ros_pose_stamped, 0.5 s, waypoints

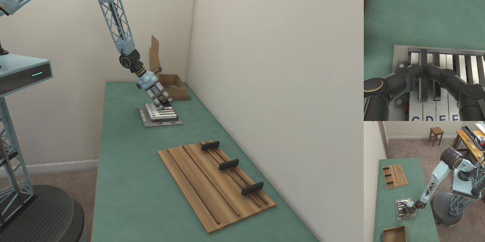R 601 520 76, 60 20 -78, 45 -88 12, 3, tips 0 -14 175, 30 96 176, 0 12 178, -30 94 176. Base. Camera 879 -593 555, -12 87 -47, 98 18 10
pose: {position: {x: 0.6011, y: 0.5205, z: 0.0765}, orientation: {x: -0.911, y: -0.240, z: -0.334, w: 0.020}}
gripper: {position: 0.0033}
thumb: {thumb_x: 0.0000, thumb_y: -0.0143, thumb_z: 0.1752}
index: {index_x: 0.0303, index_y: 0.0962, index_z: 0.1760}
middle: {middle_x: 0.0000, middle_y: 0.0123, middle_z: 0.1776}
ring: {ring_x: -0.0303, ring_y: 0.0942, ring_z: 0.1763}
base: {forward: 0.0000, left: 0.0000, turn_left: 0.000}

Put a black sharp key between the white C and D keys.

pose: {position: {x: 0.6017, y: 0.5204, z: 0.0689}, orientation: {x: -0.897, y: -0.234, z: -0.374, w: 0.029}}
gripper: {position: 0.0000}
thumb: {thumb_x: 0.0000, thumb_y: 0.0035, thumb_z: 0.1673}
index: {index_x: 0.0303, index_y: 0.0959, index_z: 0.1761}
middle: {middle_x: 0.0000, middle_y: -0.0157, middle_z: 0.1627}
